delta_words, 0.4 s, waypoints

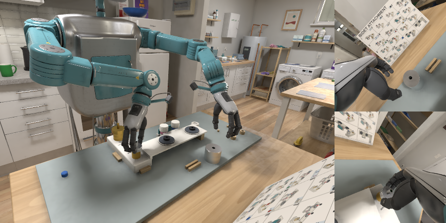R -87 344 514, -1 100 -2, -37 -2 -93, 33, tips 15 21 124, 24 69 125, 6 70 125. L 219 310 588, 1 100 -2, -50 2 86, 52, tips 15 -13 125, 24 -80 126, 6 -80 125. Base. Camera 436, 2 39 92, 100 -5 0

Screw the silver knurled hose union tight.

R right 0 ccw 1 open 4t500497500i500502500m500502500 L up 1 open 1t500500500i500500500m500500500 B500500500
